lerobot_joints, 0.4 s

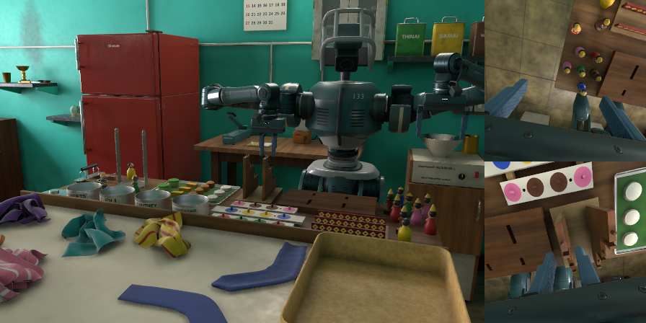R joints 100 58 -88 124 -79 96 -115, 361 -217 184, -1 0 -100, 3 -100 0, 31. L joints 136 71 -111 116 113 -104 45, 355 324 280, 1 0 -100, 0 -100 0, 110. Torso joints 328. Base. Camera 1738 170 475, -92 -32 -22, -33 94 1
{"right_j1.pos": 100.3, "right_j2.pos": 58.3, "right_j3.pos": -87.6, "right_j4.pos": 124.3, "right_j5.pos": -78.8, "right_j6.pos": 96.4, "right_j7.pos": -115.0, "right_grip.pos": 28, "left_j1.pos": 136.3, "left_j2.pos": 70.9, "left_j3.pos": -110.7, "left_j4.pos": 115.6, "left_j5.pos": 113.2, "left_j6.pos": -104.3, "left_j7.pos": 45.1, "left_grip.pos": 100, "t1.pos": 328.1, "forward.pos": 0.0, "left.pos": 0.0, "turn_left.pos": 0.0}

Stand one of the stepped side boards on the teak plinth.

{"right_j1.pos": 97.1, "right_j2.pos": 58.2, "right_j3.pos": -92.3, "right_j4.pos": 124.2, "right_j5.pos": -84.8, "right_j6.pos": 91.1, "right_j7.pos": -115.4, "right_grip.pos": 28, "left_j1.pos": 136.3, "left_j2.pos": 70.9, "left_j3.pos": -110.6, "left_j4.pos": 115.6, "left_j5.pos": 113.3, "left_j6.pos": -104.4, "left_j7.pos": 45.1, "left_grip.pos": 100, "t1.pos": 327.5, "forward.pos": -0.1, "left.pos": -0.2, "turn_left.pos": 0.0}
